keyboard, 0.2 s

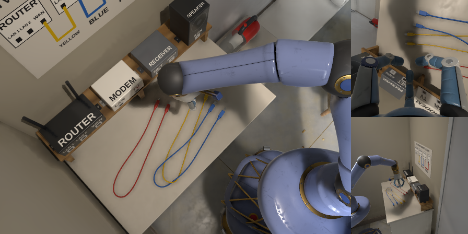R 40 832 337, 19 94 30, -74 33 -58, 28, tips 0 -22 133, 19 11 133, -19 11 133. Camera 996, -1 96 28, 100 1 0

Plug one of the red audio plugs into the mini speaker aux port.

> a30 f31 s10 i3 q12 l5
